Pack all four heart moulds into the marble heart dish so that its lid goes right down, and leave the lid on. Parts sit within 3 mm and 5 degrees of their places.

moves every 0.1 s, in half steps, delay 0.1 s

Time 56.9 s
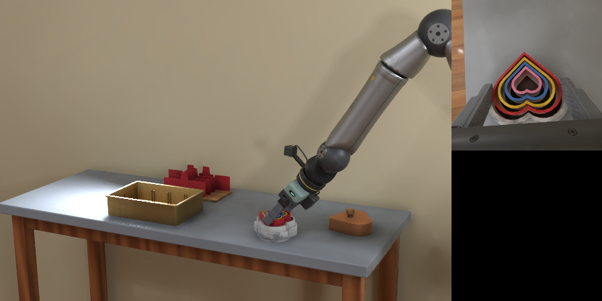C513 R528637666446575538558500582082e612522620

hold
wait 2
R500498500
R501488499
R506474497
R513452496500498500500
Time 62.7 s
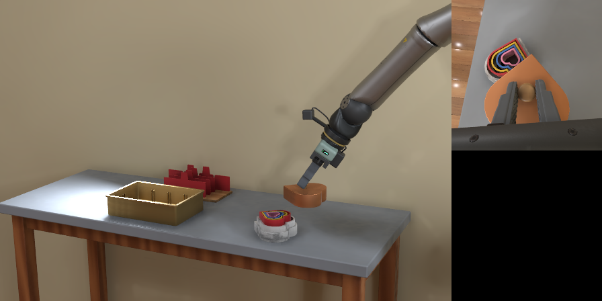C513 R543617669448584517531501595021e632509620

R463520497503520500500
R482520496501510501500
R494512500
hold
hold
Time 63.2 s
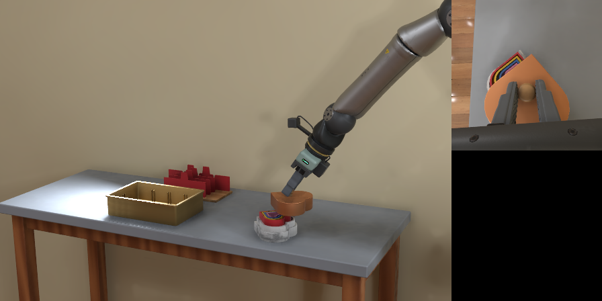C513 R536622668450583524543500590021e620513614

hold
R493500499
R483500497
R469502497
R460504497
R463510497
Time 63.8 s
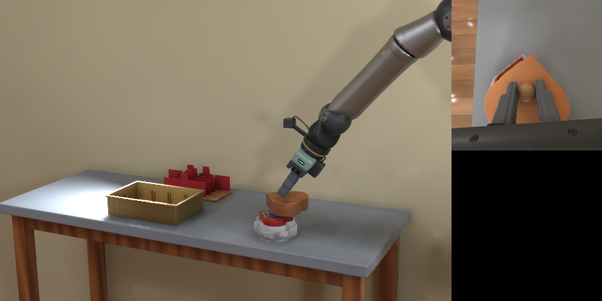C513 R532622668450583524543500590021e617514613

R475516497
R486520497
R494522500
R500520500
R500516500
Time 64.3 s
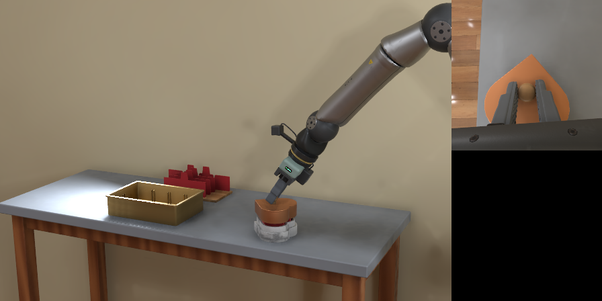C513 R526627667450583524543500590021e611519613

R500516500
R501516501
R503514500
R501510499
hold
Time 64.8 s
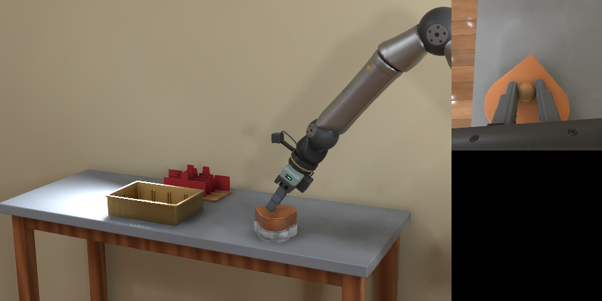C513 R526631667450583524543500590021e610521616

hold
hold
R500500500500500500514
hold
hold
hold
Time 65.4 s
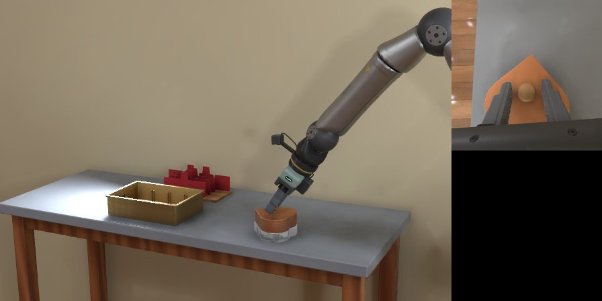C513 R526632667450583524543500590035e610521616

R500496500
R504486499
R510470496500500500506
R516454493
R526440489500500500536
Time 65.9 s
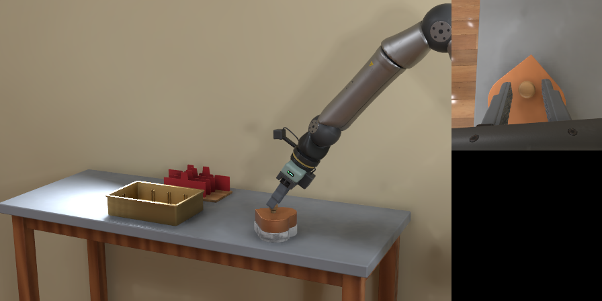C513 R527627666450583524543500590041e612519614

R538430482
R541432479500500500531
R540442481e541466456
R531456486499500499510e531476463
R520472489
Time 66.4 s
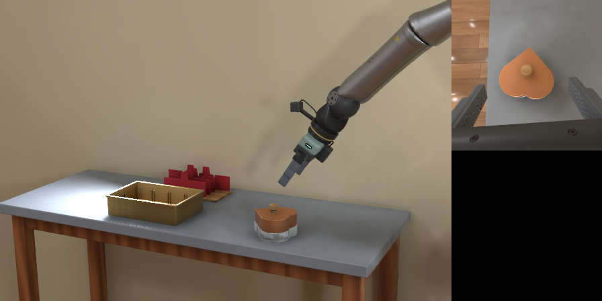C513 R538610662450583524543500590110e624508603

R510486496
hold
hold
hold
hold
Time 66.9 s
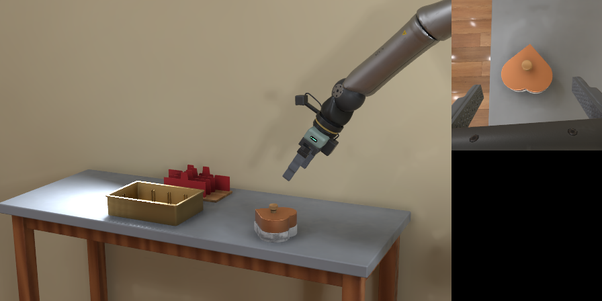C513 R539607661450583523543500590110e627506600

hold
hold
hold
hold
hold
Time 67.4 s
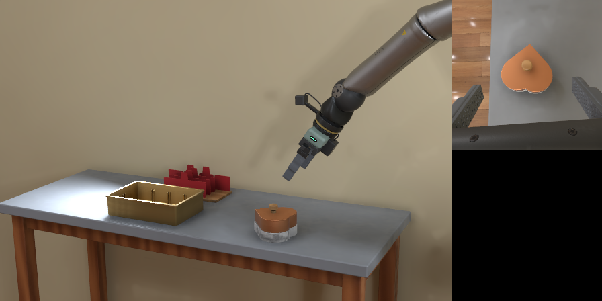C513 R539607661450583523543500590110e627506600

hold
hold
hold
hold
hold
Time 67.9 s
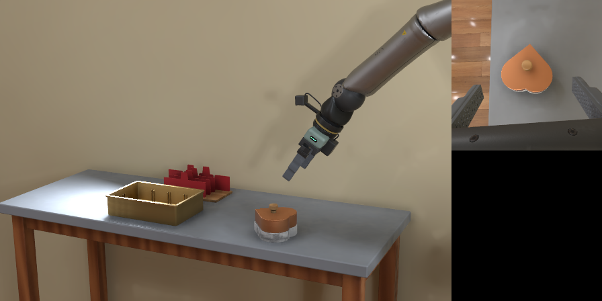C513 R539607661450583523543500590110e627506600

done
